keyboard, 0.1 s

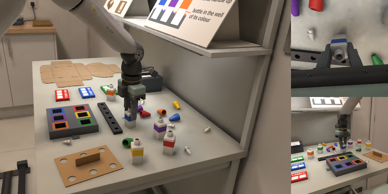R -34 414 816, 0 100 0, 58 0 -82, 31. Base. Camera 465, 2 39 92, 100 -5 0

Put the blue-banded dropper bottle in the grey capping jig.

> a1 r4 s1 x10
